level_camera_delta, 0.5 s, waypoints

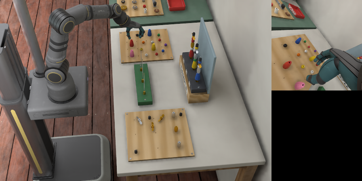R -38 1176 1446, -1 100 -1, 96 1 27, 42, tips 13 12 104, 20 67 105, 5 67 105. Base. Camera 1286, -2 74 67, 100 3 0

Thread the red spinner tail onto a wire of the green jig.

R481555552501502499501t500500501i500499500m500500500 B500500500
